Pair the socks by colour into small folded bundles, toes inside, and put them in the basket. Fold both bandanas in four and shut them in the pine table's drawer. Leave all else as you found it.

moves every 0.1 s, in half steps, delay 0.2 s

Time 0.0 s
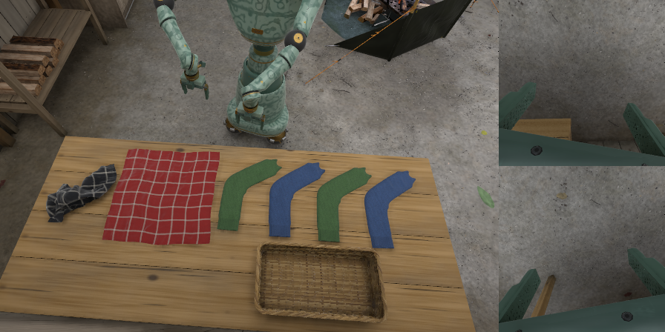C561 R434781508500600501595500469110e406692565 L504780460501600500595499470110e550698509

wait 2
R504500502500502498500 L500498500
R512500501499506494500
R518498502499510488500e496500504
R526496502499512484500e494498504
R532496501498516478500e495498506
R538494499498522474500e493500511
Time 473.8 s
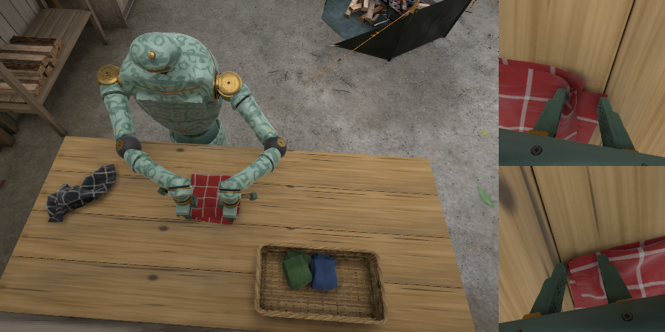C561 R443775347500600494505506600040e387728401 L486776344499600494495494400040e529738408

R479426527 L509426518
R477424526 L511424520
R486448522 L505450515
R494478513 L503480507
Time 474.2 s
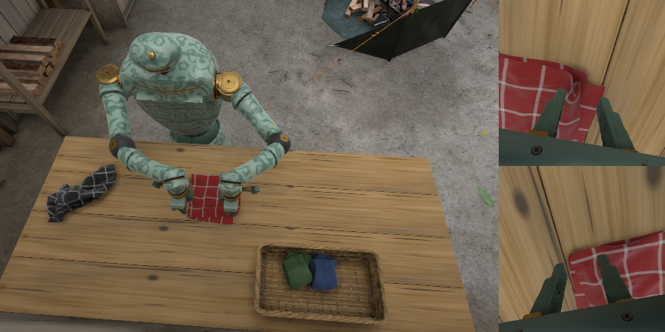C561 R440763349500600493505507600040e383724399 L487764347499600493495493400040e533730408

hold
hold
hold
hold
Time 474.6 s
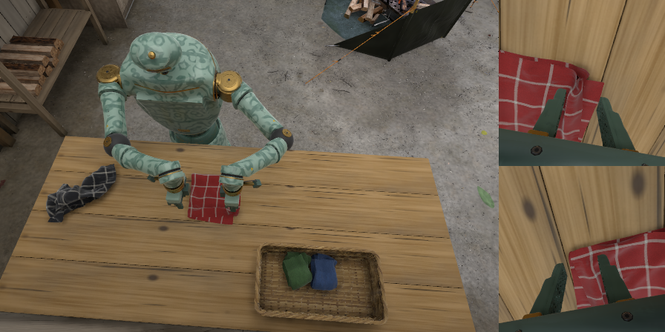C561 R439757351499600494505506600040e381721398 L489758348499600494495494400040e534725408

L497496504
hold
hold
hold
R487492514498510498500 L495518515502500500487
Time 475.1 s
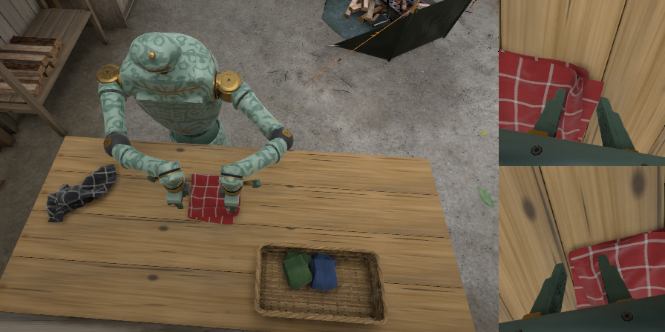C561 R439757351499600494505506600040e381720398 L488758348499600494495494400040e534725408

R479486519498520498500 L489536529504500501473
R474482520498526498500 L488546532506500501500
R476482520498524498500 L489542527506500501487
R476482520498524498500 L494540521506498499500e470542485
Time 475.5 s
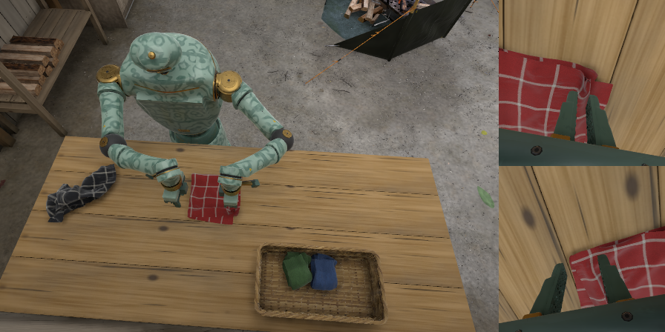C561 R435755353500600493516507598040e376719397 L486764352499600496494496400013e535728410

R477482518500524498500 L495538515e468540484
R477482518501524496500 L496538510502500500500
R477482518501524496500 L499538504
R477484516500524498500 L500532502500500500500
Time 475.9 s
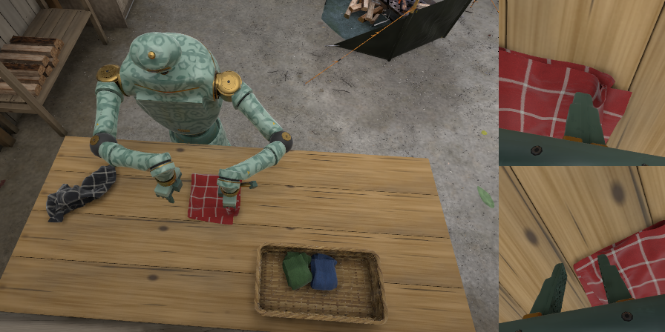C561 R431752356500600493533507594040e369716396 L486772355499600500495500400000e535734411

R477484516500524498500 L500522502
R477484516498524498500 L499512496
R477484518498524498500 L500504488
R479484519500524498500 L499500480
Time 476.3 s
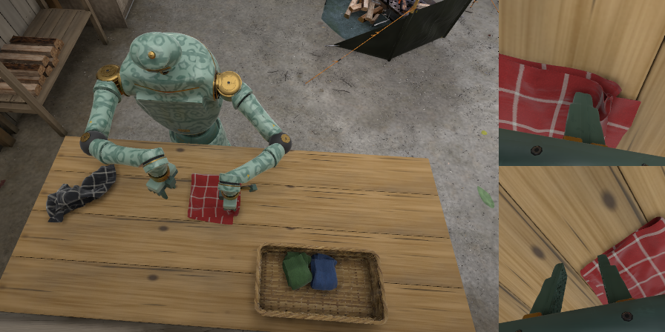C561 R426750358500600493547506588040e364713396 L486777355499600500495500400000e534737412

R477482516500524498500 L501498472
R477484516500524498500 L502498468
R477484516500524498500 L502498468
R479486517500522498500 L500496467
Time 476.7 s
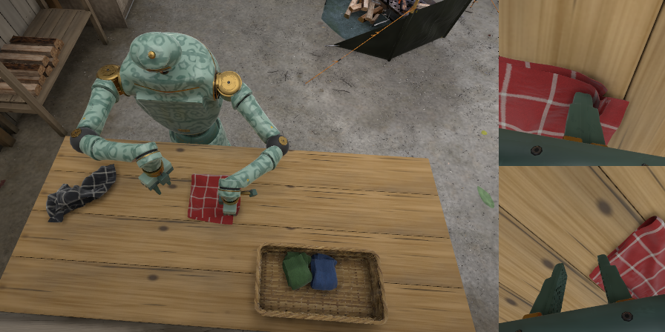C561 R421747361500600493562506578040e357709396 L486778349499600501495501400000e531737410

R479484519500522498500 L500496465496500501500
R477484518500524498500e490508500 L502496466
R477484516500524498500 L502496468494500501500
R479486517500524498500 L502498476
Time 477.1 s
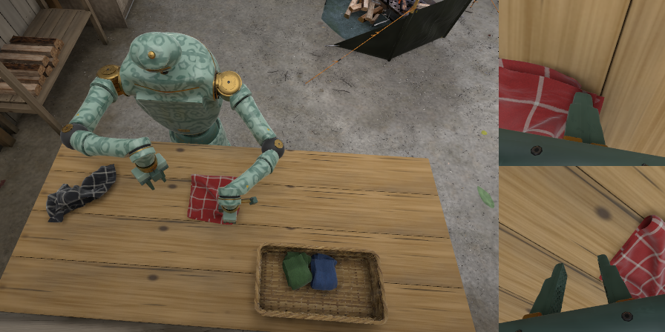C561 R416743364500600493576505565040e350704397 L486778341499600500495500400000e526737405

R479484517500524498500 L501496484496498499510
R479484517498524498500 L499486494496496499507
R477484518498522498500 L496474501
R477484518500522498500 L495460507498496502506
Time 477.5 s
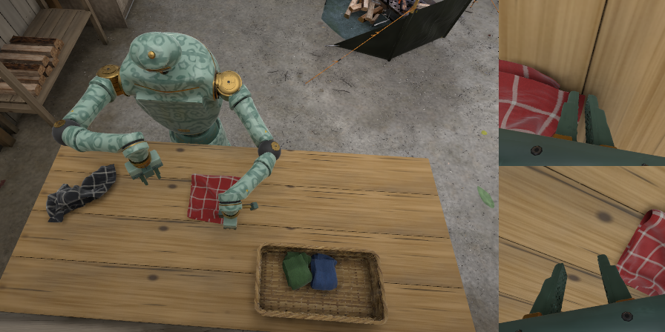C561 R411740367500600493586504550040e345700399 L486777336499600497496497400004e523737403

R477484516500524498500 L492452509498492502512
R479486517500524498500 L490448510498486502500
R479486519500524498500 L489448514498478502506
R477484516500524498500 L488446520498474502500
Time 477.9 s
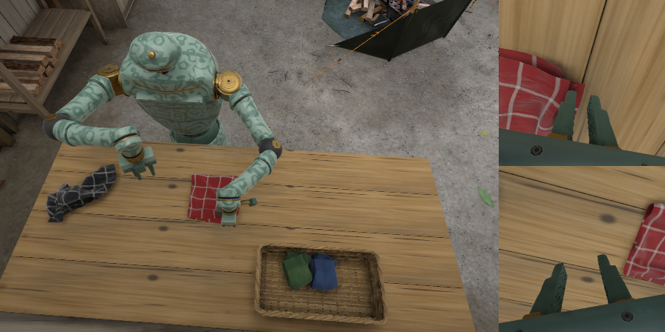C561 R406737370500600493594502535040e339695402 L485768337499600496501496400016e524732402

R479484517500524498500 L485442526498472502506
R479486517500524498500 L484438532498474502500e481472482
R479486519500522500500 L483438538500474502506
R477484518500524498500 L480436543500474502500
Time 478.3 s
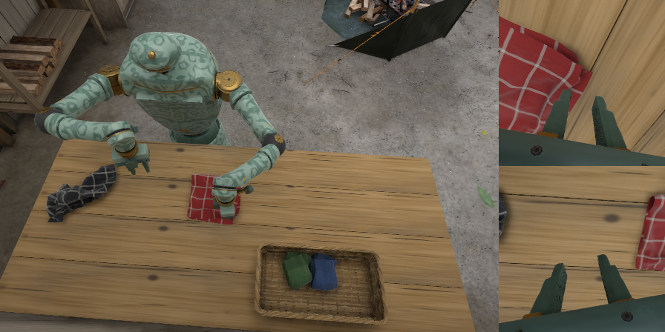C561 R402735372500600493598501520040e335692404 L482759341499600495518495402028e526725403

R479484517500524498500 L480430547498474502506
R477484516500524498500e487510502 L477426553497474504500
R479486517498522498500e492512499 L478428555499474504500
R488490512 L486454536500484502500
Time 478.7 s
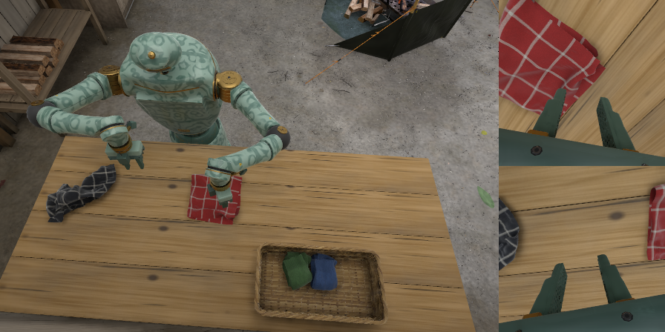C561 R397732375500600493600500503040e331688408 L478745349500600493537494407040e529715404

R497496508500504500500 L493482517
R502500502
L500500502
hold
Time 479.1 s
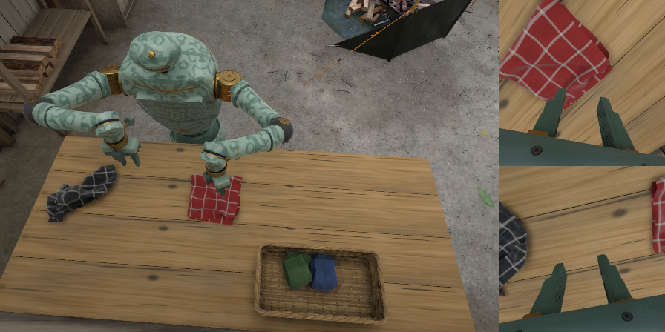C561 R395730377500600493600500495040e328686410 L476738355499600493546494411040e531706406

hold
hold
hold
R501498504
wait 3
B500497500
B500487500
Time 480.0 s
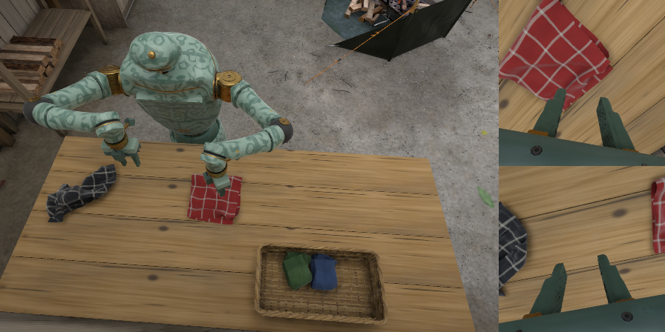C561 R395730377500600493600500495040e328686410 L476738355499600493545494411040e531706406

B500473501
B500459502
B501447503
B500440504
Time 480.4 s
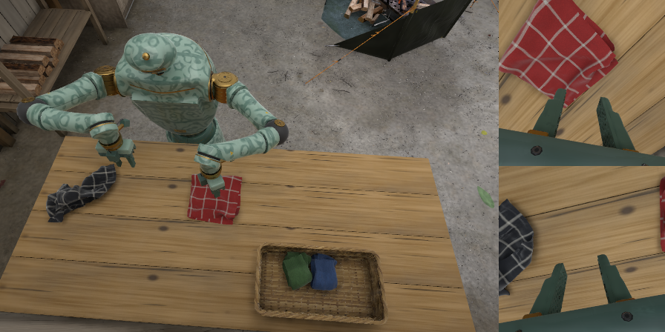C561 R388731376499600494600500495040e323686411 L469738354499600494545495411040e526706406

B500437501
B499437500
B500439502
B501446501
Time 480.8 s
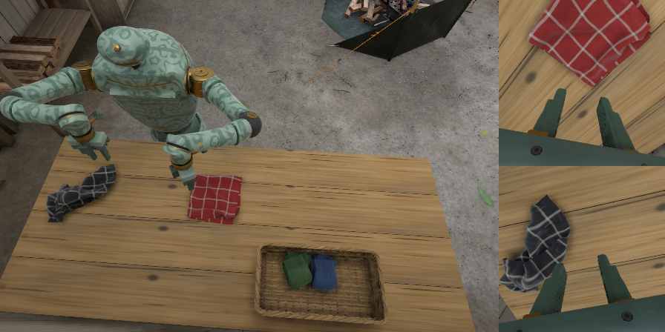C561 R363728383500600491600500495040e300686411 L445735362499600491545492411040e503706407

B502457499
B500470499
B499487495
hold
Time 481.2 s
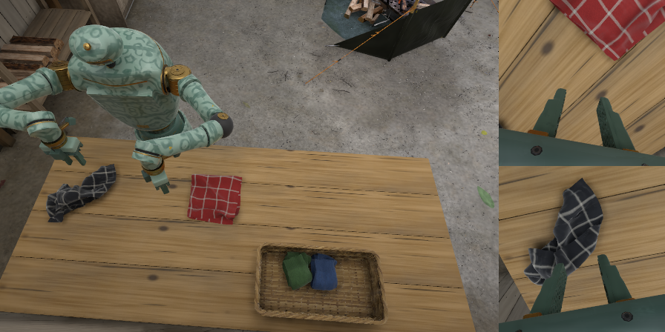C561 R341730379500600493600499497040e275689409 L423737359499600493547494412040e474708408

hold
hold
hold
hold
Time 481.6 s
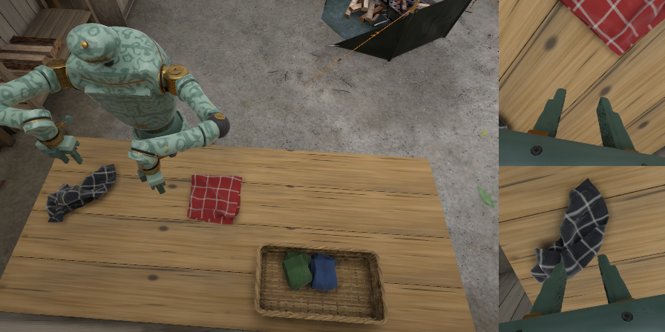C561 R341730379500600493600500495040e274689410 L422738358499600493546494411040e473708406

hold
hold
hold
hold
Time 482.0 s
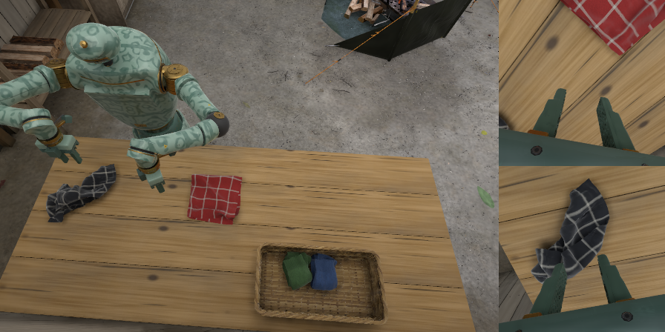C561 R340730379500600493600500496040e274689410 L422738358499600493546494411040e473708407

hold
E498501
E482507
E455516
E429525
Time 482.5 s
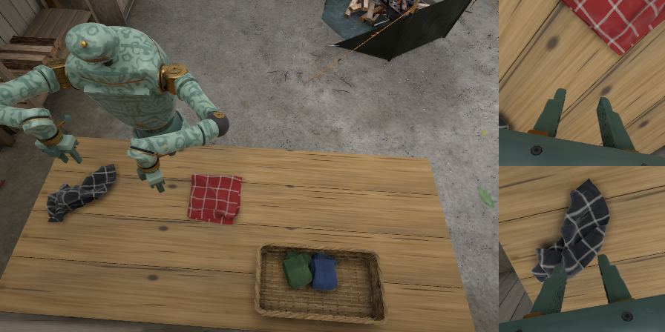C561 R340730379500600493600500496040e274689410 L421738358499600493546494411040e473708407

E421529
E435524
hold
hold
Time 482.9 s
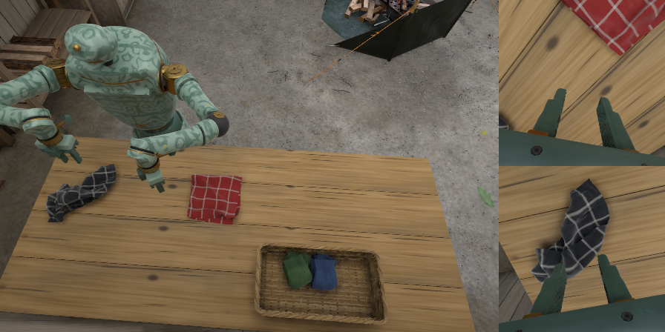C561 R340730379500600493600500496040e274689410 L421738358499600493546494411040e473708407

hold
hold
hold
hold
hold
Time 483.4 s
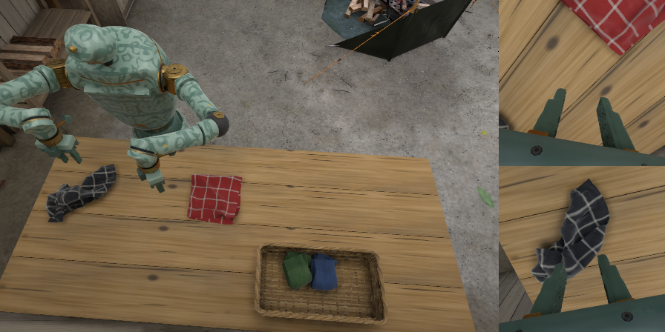C561 R340730379500600493600500496040e274689410 L421738358499600493546494411040e473708407

hold
R500500500 L500500500
Re500498502 Le498498502
Re500496502 Le499496504
R501500504e501494504 Le497494507
Re501496504 L500502502e497496507
R500500500e501492506 Le496492509
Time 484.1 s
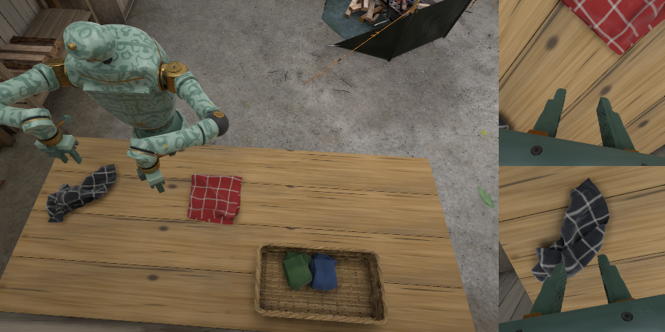C561 R340730379500600493600500496040e274688410 L421738358499600493546494411040e473707407

Re501492506 Le496492509
Re501490508 Le496490511
Re501490508 Le494490511
Re502488510 L500500500e494486513
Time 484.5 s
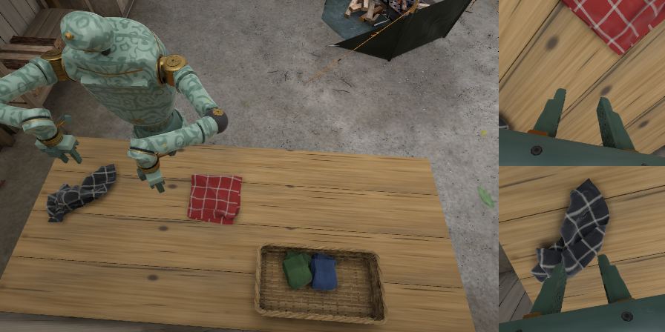C561 R340730379500600493600500496040e275686411 L421738358499600493546494411040e472706409

Re502488510 Le492486514
Re502486510 Le492486514
Re502486510 Le492486514
Re502488510 Le492484514
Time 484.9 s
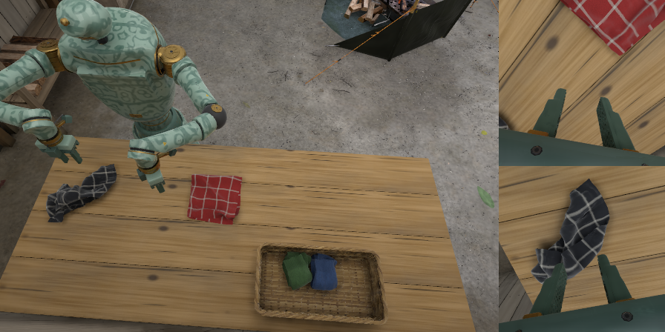C561 R340730379500600493600500496040e275683414 L421738358499600493546494411040e470702412

Re502488512 Le492484514
Re502486512 Le490484514
Re504486511 Le490482514
Re504484511 Le490480514
